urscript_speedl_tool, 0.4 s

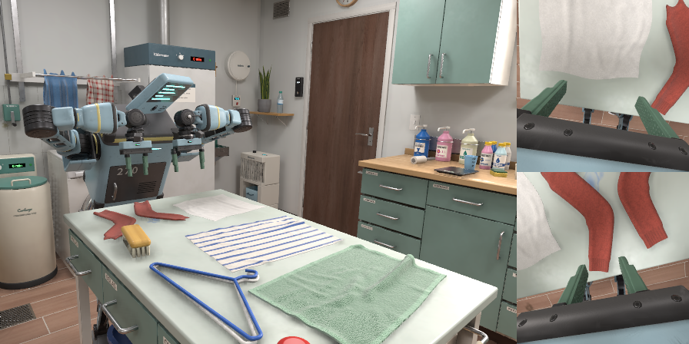R -455 298 1404, 10 99 -13, -79 -1 -61, 50. L -280 298 1536, 12 98 -14, -79 1 -61, 110. Base. Camera 1300, 1 20 98, 100 -3 0

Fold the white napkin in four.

speedl(in_tool([0.000, 0.000, 0.000, 0.00, 0.00, 0.00]), a=5) # right
rq_move(139) # right
speedl(in_tool([0.000, 0.000, 0.000, 0.00, 0.00, 0.00]), a=5) # left
rq_move(0) # left
set_base([0.049, 0.133, 0.273])
